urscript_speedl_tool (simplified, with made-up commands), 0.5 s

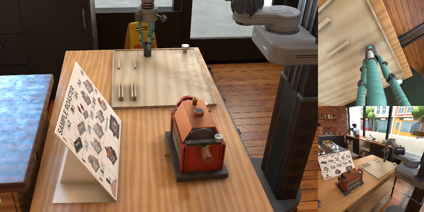R -44 809 1823, 0 100 -1, -27 1 96, 39. Base. Camera 877, 1 54 84, 100 -2 0

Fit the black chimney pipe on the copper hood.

speedl(in_tool([0.001, 0.001, -0.033, 0.00, 0.00, 0.00]), a=5)
rq_move(195)
set_base([0.000, 0.000, 0.000])
